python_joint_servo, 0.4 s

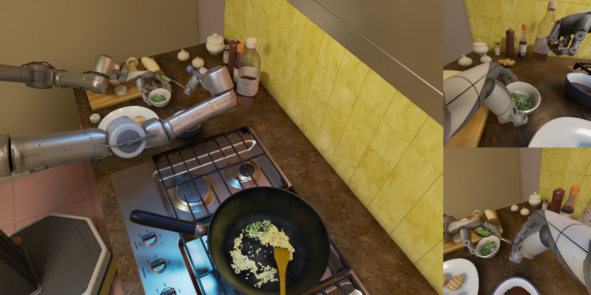R joints 69 27 -8 25 -100 89 151, 780 -148 1030, -41 50 -77, 77 64 1, 0, tips 18 40 122, 20 56 124, 7 47 71, -11 45 63. L joints 44 27 -48 102 19 -58 88, 714 -30 942, 16 -63 -76, -99 -10 -12, 76, tips 11 -5 134, 26 -100 135, 6 -94 135, -11 -47 60. Torso joints 710. Camera 285 -993 1814, 40 52 -76, 79 -61 1
right.servo_j([1.199, 0.475, -0.134, 0.434, -1.740, 1.546, 2.637])
right.gripper.move(0.000)
right.move_thumb(0.018, 0.040, 0.122)
right.move_index(0.020, 0.056, 0.124)
right.move_middle(0.007, 0.047, 0.071)
right.move_ring(-0.011, 0.045, 0.063)
left.servo_j([0.772, 0.467, -0.844, 1.787, 0.324, -1.005, 1.544])
left.gripper.move(0.076)
left.move_thumb(0.011, -0.005, 0.134)
left.move_index(0.026, -0.100, 0.135)
left.move_middle(0.006, -0.094, 0.135)
left.move_ring(-0.011, -0.047, 0.060)
torso.move(0.710)

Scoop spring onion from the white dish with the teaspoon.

right.servo_j([1.166, 0.607, -0.133, 0.528, -1.720, 1.570, 2.687])
right.move_thumb(0.018, 0.045, 0.120)
right.move_index(0.021, 0.050, 0.121)
right.move_middle(0.007, 0.047, 0.070)
left.gripper.move(0.061)
left.move_thumb(0.011, -0.020, 0.134)
left.move_index(0.025, -0.094, 0.136)
left.move_middle(0.006, -0.086, 0.134)
left.move_ring(-0.011, -0.046, 0.061)
